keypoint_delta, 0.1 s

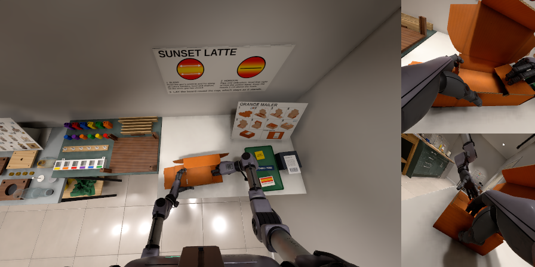R 112 928 86, -41 91 -5, -90 -41 -13, 45, tips 15 18 124, 23 78 125, 5 78 125, -12 42 61, -27 38 57. L -68 925 24, 79 59 19, 28 -6 -96, 96, tips 22 -13 127, 29 -133 104, 5 -137 104, -19 -133 102, -45 -125 81. Base. Camera 976, 0 93 36, 100 0 0

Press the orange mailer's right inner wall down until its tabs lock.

R511515500463487493497492499t501507500i500496500m500497500r500498502l500500500 L500509501502492499505502489t499483500i500503502m500518509r500500500l500500500 B500500500
